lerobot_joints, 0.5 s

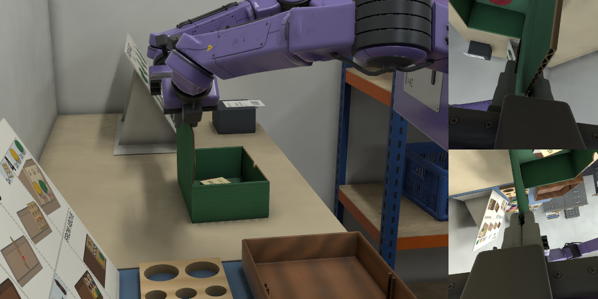R joints 105 36 50 60 25 -91 105, 600 -165 171, -15 83 -53, -99 -16 3, 6. L joints 110 34 62 88 -16 -46 133, 576 4 194, 10 -76 -64, 99 15 -3, 21. Torso joints 735. Base. Camera 546 1136 484, -4 -95 -30, -100 4 0
{"right_j1.pos": 105.3, "right_j2.pos": 35.7, "right_j3.pos": 50.1, "right_j4.pos": 60.1, "right_j5.pos": 24.8, "right_j6.pos": -90.6, "right_j7.pos": 104.8, "right_grip.pos": 6, "left_j1.pos": 110.1, "left_j2.pos": 33.6, "left_j3.pos": 62.3, "left_j4.pos": 87.8, "left_j5.pos": -16.4, "left_j6.pos": -45.6, "left_j7.pos": 133.4, "left_grip.pos": 22, "t1.pos": 735.2, "forward.pos": 0.0, "left.pos": 0.0, "turn_left.pos": 0.0}

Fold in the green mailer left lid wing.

{"right_j1.pos": 105.3, "right_j2.pos": 35.7, "right_j3.pos": 50.1, "right_j4.pos": 60.2, "right_j5.pos": 24.7, "right_j6.pos": -90.3, "right_j7.pos": 104.7, "right_grip.pos": 7, "left_j1.pos": 115.2, "left_j2.pos": 47.0, "left_j3.pos": 61.6, "left_j4.pos": 90.5, "left_j5.pos": -12.9, "left_j6.pos": -58.3, "left_j7.pos": 133.4, "left_grip.pos": 28, "t1.pos": 735.4, "forward.pos": 0.1, "left.pos": 0.0, "turn_left.pos": 0.0}
